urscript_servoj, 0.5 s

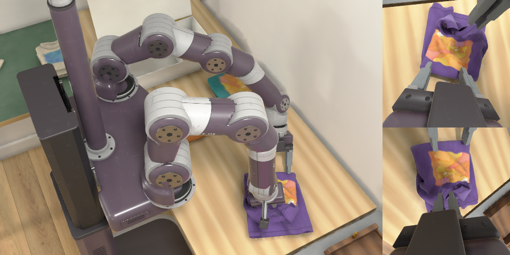R joints 21 2 84 87 -62 -16 -24, 355 -241 79, 32 15 -93, 88 -41 24, 14. L joints -27 58 41 43 49 45 -121, 446 -139 59, -19 -50 -84, -94 35 1, 69. Torso joints 775. Base. Camera -164 -778 1313, 28 57 -78, 90 -44 0
servoj([0.3616, 0.0403, 1.4611, 1.5111, -1.0902, -0.2866, -0.4219]) # right
rq_move(217) # right
servoj([-0.4668, 1.0189, 0.7100, 0.7592, 0.8483, 0.7914, -2.1158]) # left
rq_move(68) # left
set_torso([0.775])
set_base([0.000, 0.000, 0.0000])

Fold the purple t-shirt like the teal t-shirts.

servoj([0.3617, 0.0414, 1.4604, 1.5108, -1.0908, -0.2866, -0.4212]) # right
servoj([-0.4954, 1.1170, 0.6923, 0.6971, 0.8778, 0.7640, -2.1212]) # left
set_base([0.000, 0.000, 0.0002])
